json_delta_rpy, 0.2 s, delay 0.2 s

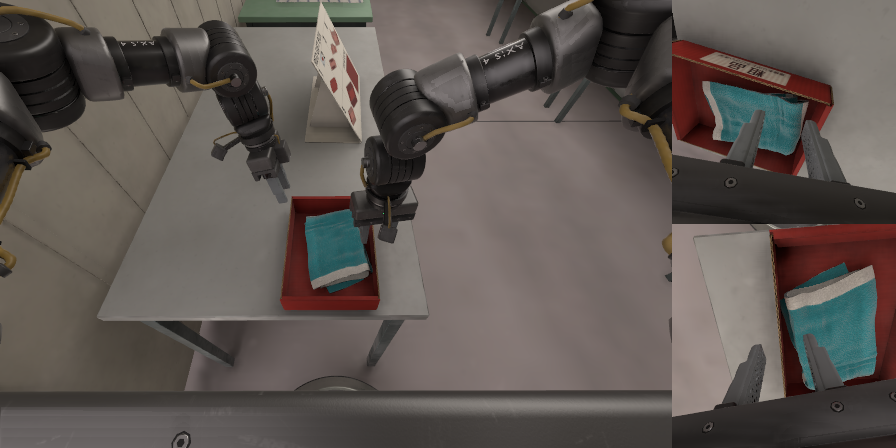R 445 -83 938, 0 1 -100, -16 99 1, 40. L 559 119 948, -17 -22 -96, 99 0 -17, 40. Base. Head 0 55. Camera 123 0 1439, 57 0 -82, 0 -100 0

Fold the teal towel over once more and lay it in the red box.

{"right": {"position": {"x": -2.8, "y": -24.4, "z": 16.9}, "rotation": {"roll": 0.9, "pitch": -0.1, "yaw": -1.9}, "grip": 0.75}, "left": {"position": {"x": -18.8, "y": 17.9, "z": 15.6}, "rotation": {"roll": 1.4, "pitch": -2.1, "yaw": -0.5}, "grip": 0.75}}
